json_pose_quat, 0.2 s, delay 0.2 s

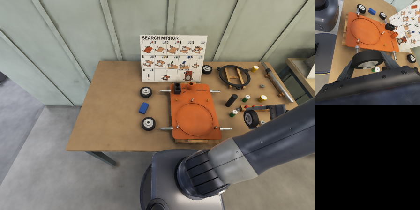R 293 -286 163, 32 68 -66, 82 15 55, 79. Base. Head 0 57. Camera 10 152 716, 54 0 -84, 0 -100 0
{"arm": {"position": [0.293, -0.286, 0.163], "rotation": [0.063, -0.510, -0.754, -0.409], "gripper": 0.079}, "base": [0.000, 0.000, 0.000], "head": [-0.001, 0.996]}

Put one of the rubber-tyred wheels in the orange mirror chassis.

{"arm": {"position": [0.289, -0.286, 0.076], "rotation": [0.117, -0.542, -0.694, -0.459], "gripper": 0.062}}
